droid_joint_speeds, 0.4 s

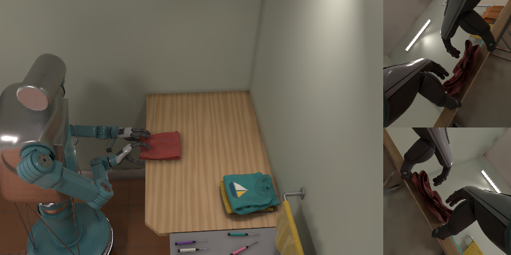R joints 50 -1 -111 80 -60 -94 90, 457 83 787, 91 -5 -41, 41 35 84, 79, tips 15 0 124, 21 93 125, 4 94 126. L joints -15 6 -1 106 -31 24 16, 464 196 786, 91 -5 -42, -37 40 -84, 71, tips 15 -6 125, 21 -91 126, 4 -91 125. Torso joints 245. Base. Camera 500 -1177 2220, 10 70 -71, 99 -13 2

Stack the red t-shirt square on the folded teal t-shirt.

[0.00, -0.01, 0.00, -0.06, -0.01, 0.02, 0.03, 0.31, 0.000, 0.015, 0.001, -0.001, -0.014, 0.001, 0.000, -0.009, 0.000, 0.03, -0.01, 0.01, -0.06, 0.01, 0.04, -0.01, 0.27, -0.002, 0.025, -0.002, 0.001, -0.009, -0.003, 0.000, -0.001, 0.001, 0.000, 0.000, 0.000, 0.000]
